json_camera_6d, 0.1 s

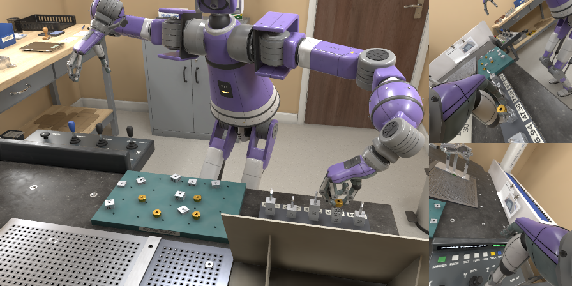R -403 -228 1295, 1 88 48, -73 34 -59, 96, tips 15 -12 123, 21 106 124, 4 106 125, -13 107 122. L 312 143 984, 1 88 48, 98 9 -20, 13, tips 16 -32 124, 24 -59 125, 7 -62 125, -10 -43 56. Camera 695, -1 -87 -48
{"right": {"position": [-0.403, -0.228, 1.295], "rotation": [0.680, 0.346, -0.646, -0.733, 0.335, -0.592], "gripper": 0.096, "thumb": [0.015, -0.012, 0.123], "index": [0.021, 0.106, 0.124], "middle": [0.004, 0.106, 0.125], "ring": [-0.013, 0.107, 0.122]}, "left": {"position": [0.312, 0.143, 0.984], "rotation": [0.221, -0.472, 0.854, 0.975, 0.094, -0.200], "gripper": 0.013, "thumb": [0.016, -0.032, 0.124], "index": [0.024, -0.059, 0.125], "middle": [0.007, -0.062, 0.125], "ring": [-0.010, -0.043, 0.056]}}

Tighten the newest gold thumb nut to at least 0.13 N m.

{"right": {"position": [-0.403, -0.228, 1.294], "rotation": [0.680, 0.346, -0.646, -0.733, 0.335, -0.592], "gripper": 0.096, "thumb": [0.015, -0.012, 0.123], "index": [0.021, 0.106, 0.124], "middle": [0.004, 0.106, 0.125], "ring": [-0.013, 0.107, 0.122]}, "left": {"position": [0.311, 0.144, 0.983], "rotation": [0.214, -0.475, 0.854, 0.977, 0.094, -0.193], "gripper": 0.001, "thumb": [0.013, -0.044, 0.120], "index": [0.023, -0.053, 0.123], "middle": [0.006, -0.057, 0.123], "ring": [-0.010, -0.043, 0.056]}}
